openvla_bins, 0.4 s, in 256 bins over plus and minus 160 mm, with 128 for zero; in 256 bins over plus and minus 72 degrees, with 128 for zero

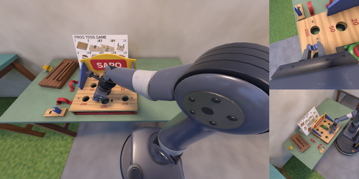R -229 42 524, -63 47 62, 0 -80 60, 23. Base. Head 0 53. Camera 561, 0 -60 -80

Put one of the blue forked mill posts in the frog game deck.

128 135 138 128 128 128 0 128 128 128 128 128
